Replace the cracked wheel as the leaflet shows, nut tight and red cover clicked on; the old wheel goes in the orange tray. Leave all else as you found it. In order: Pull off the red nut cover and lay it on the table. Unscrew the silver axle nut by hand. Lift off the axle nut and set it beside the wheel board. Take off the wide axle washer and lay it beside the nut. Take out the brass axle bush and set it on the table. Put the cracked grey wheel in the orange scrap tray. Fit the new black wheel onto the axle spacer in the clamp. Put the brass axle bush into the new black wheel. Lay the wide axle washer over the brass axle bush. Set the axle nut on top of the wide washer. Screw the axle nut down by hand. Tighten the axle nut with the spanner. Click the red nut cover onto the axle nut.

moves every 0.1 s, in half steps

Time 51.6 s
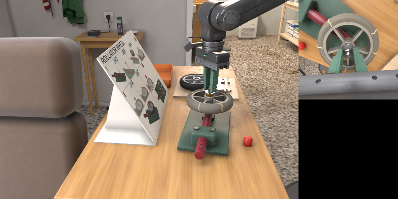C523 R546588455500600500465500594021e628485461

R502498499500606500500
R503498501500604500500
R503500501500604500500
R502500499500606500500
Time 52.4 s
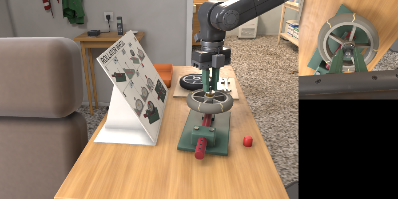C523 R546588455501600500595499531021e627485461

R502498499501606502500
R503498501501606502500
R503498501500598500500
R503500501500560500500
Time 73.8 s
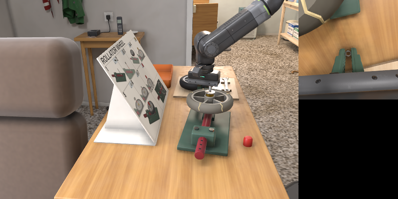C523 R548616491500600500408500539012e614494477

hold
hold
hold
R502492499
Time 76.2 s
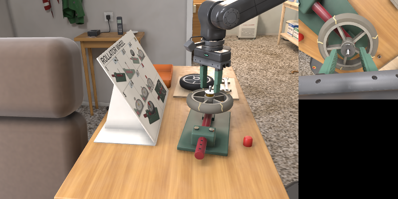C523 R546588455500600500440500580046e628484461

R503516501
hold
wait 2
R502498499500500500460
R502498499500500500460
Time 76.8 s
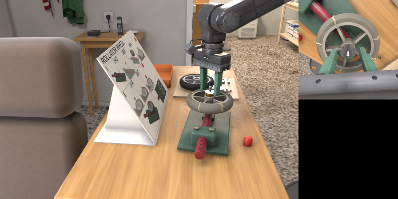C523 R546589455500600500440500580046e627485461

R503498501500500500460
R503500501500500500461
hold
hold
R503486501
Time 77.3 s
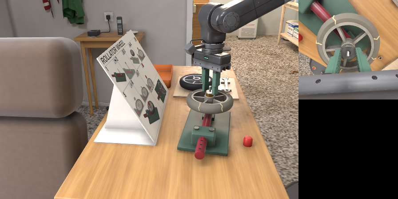C523 R546589455500600500440500580030e627485461

R503464501
R497450509500504500500
R490452526500512500500
R478476549500522500500
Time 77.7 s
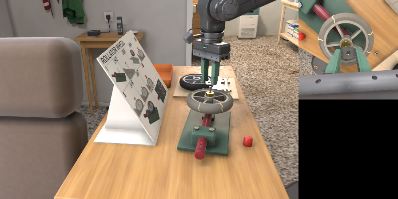C523 R545581458500600500444500583030e629483463

R470512564500530500500
R466538576502536499500
R464544579501536502500
R466544578501536502500
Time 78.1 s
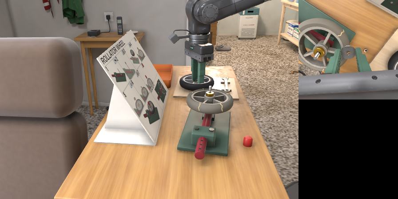C523 R538587473500600500466500594030e621488469

R466546578501536502500
R468556571500534500500
R472570564500530500500
R478580549501524502500
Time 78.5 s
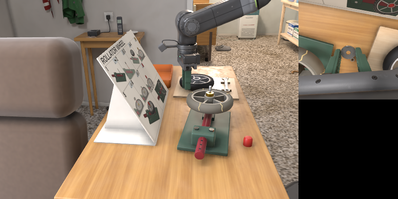C523 R530600489501600499492501600030e611498476

R487582531501514502500
R494570514501508502500
R499548504
R502526499
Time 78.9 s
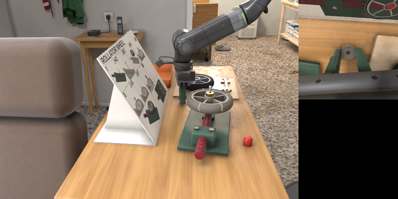C523 R528615494500600500499500600030e605506478

hold
hold
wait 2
R502500499500500500516
hold
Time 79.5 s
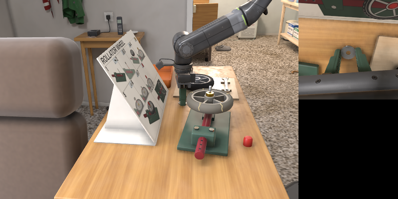C523 R528616494500600500499500600030e604506478

hold
hold
R502494499
R502468499
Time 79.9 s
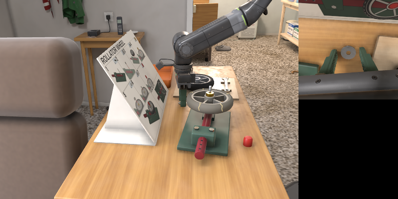C523 R528616494500600500499500600046e604506478

R502438499
R504416494501498502500
R506408487499496504500
R512410473499494509500
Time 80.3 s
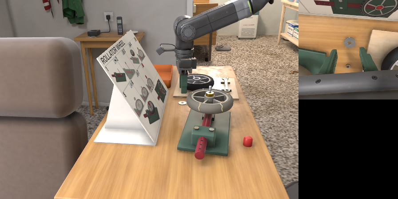C523 R529600492498600499498500600046e611498478

R520418458498494513500
R527432441497490518500
R532448429497486522500
R536464421498484526500
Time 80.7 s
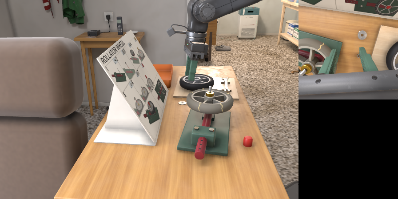C523 R534585480485599497490502599046e625485473

R538474416497484528500
R538480414495484529500
R537484419496484527500
R533486433497488522500
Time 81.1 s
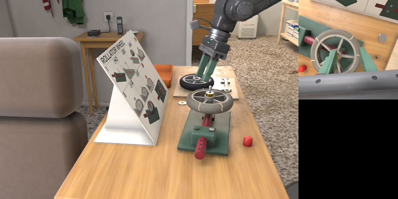C523 R542581462465593491477501597046e640475467

R524488450497490518500
R512494473
R506498492499498503500
hold
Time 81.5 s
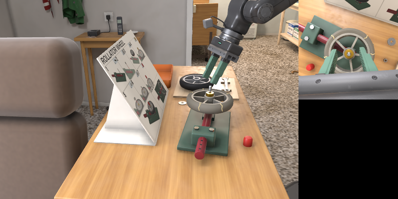C523 R545579455458590489473500596046e645473466

hold
R502526499
R502550499
R500552500
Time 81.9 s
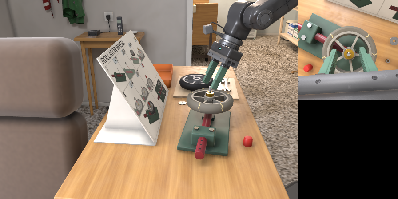C523 R545585455458590488473500596046e642475465

R501538502
R503522501
hold
hold
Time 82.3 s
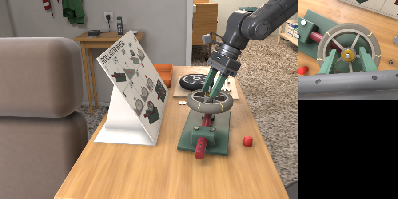C523 R545591455458590488473500596046e639476464

hold
R503498501500500500460
R503498501500500500460
R502498499500500500460
hold
R502500499500500500460
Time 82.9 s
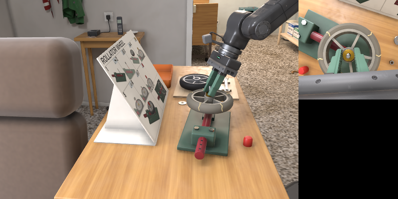C523 R545590455458590488473500596024e639476464

R503500501
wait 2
R503486501
R503464501
R502446499
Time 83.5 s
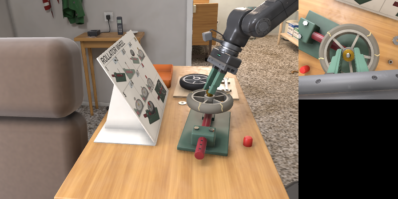C523 R545587455458590488473500596024e641475465

R502442499
R508450512500502500500
R522464531500506500500
R537494551500510500500
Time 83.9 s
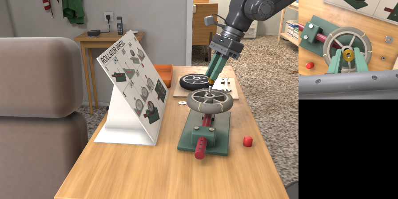C523 R547577458458590489475500597024e648471467

R547530562500512500500
R552552569500512500500
R552560569500512500500
R548568564500512500500
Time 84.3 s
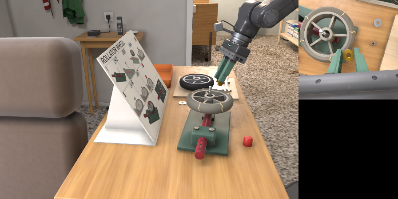C523 R558587472457590493484501599024e650470472

R541580554500510500500
R529584539502506499500
R519584526502504499500
R511570513
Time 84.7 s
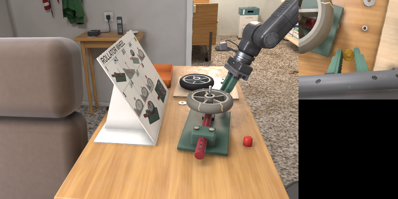C523 R564605481457590495489500599024e640475473

R506548504
R504526501
hold
hold
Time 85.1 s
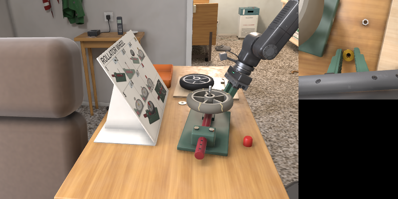C523 R565612482457590495489500599024e634478473

hold
R502502499500500500529
hold
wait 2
R500500500
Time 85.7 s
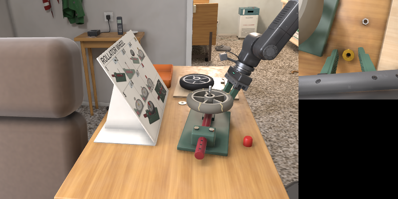C523 R565612482457590496490500599052e634479473

hold
R502478499
R501446497
R494418489499498503500
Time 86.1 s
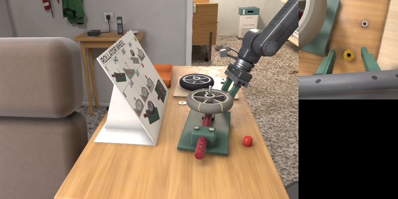C523 R564607482457590495490500599053e638476473

R483406474499496503500
R469412457499492504500
R458426440500490506500
R449442426500488506500
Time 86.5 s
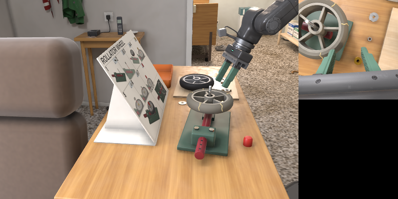C523 R558588473454589493484500599053e650470472

R445454419498486507500
R448464424498486507500
R457472438497488505500
R473480460499492504500
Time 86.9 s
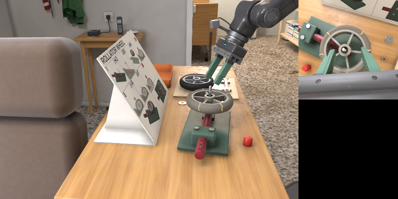C523 R547580457451586487475500597053e648472467

R491492484
R499496498
R503498501
hold
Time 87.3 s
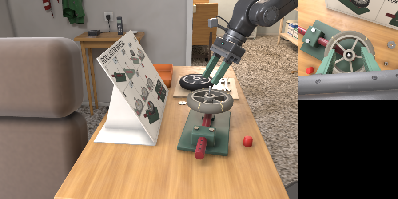C523 R545579455451586487473500596053e647472466

R503510501
R503528501
R503542501
R502546499
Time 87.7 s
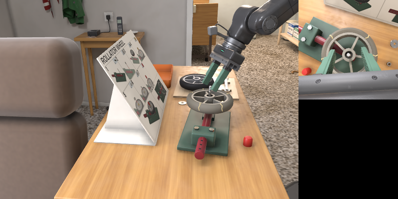C523 R545586455451586487473500596053e644474465

R502542499
R503534501
R503520501
R503506501
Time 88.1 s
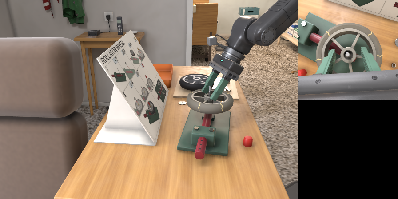C523 R545593455451586487473500596053e640476464

hold
hold
R500500500500500500460
R500500500500500500460
R503498501500500500460
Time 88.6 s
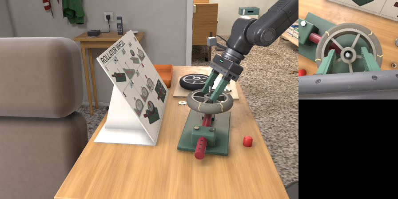C523 R545593455451586487473500596053e639476464

hold
R503498501500500500460
R502500499500500500490
R502484499498500501490
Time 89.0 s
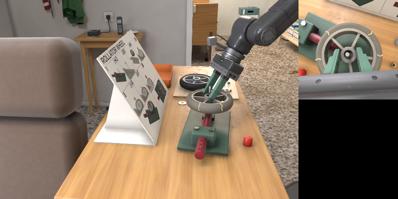C523 R545592455451586487473500596033e639476464

R502458499498500501490
R503434501500500500500
R503426501
R501426504
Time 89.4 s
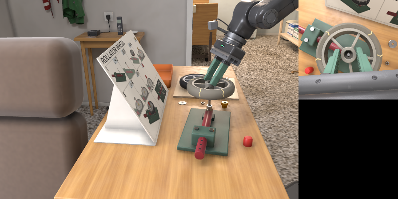C523 R545579455451586486473500596033e646472466

R501424510
R501442537500504500500
R500476580500510500500
R498506606500514500500
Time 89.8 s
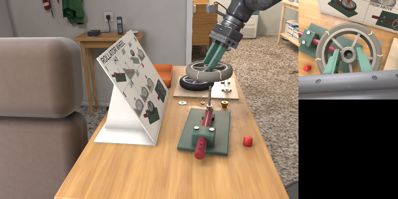C523 R545570467451586489478500598033e652469471

R498516612501516502500
R500520611501516502500
R502522611500514500500
R500522611500514500500
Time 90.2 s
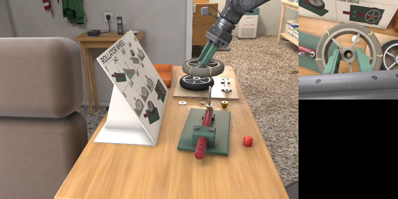C523 R544575492449586494489501599033e649471478

R496520611500516500500
R487520609502516499500
R477522606502516499500
R468522603501516502500
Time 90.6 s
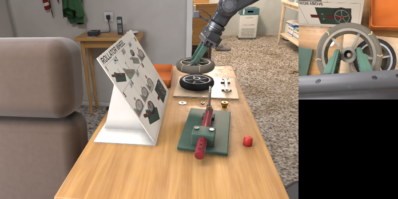C523 R540581516449586500501500600033e641475486

R458520599501516502500
R448520594500516500500
R440522589500516500500
R432520583503516501500
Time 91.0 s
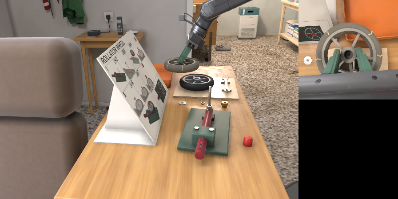C523 R528586536450586506513501599033e628484496

R426518576503516501500
R423518573501514502500
R420520572501514502500
R420518570501514502500
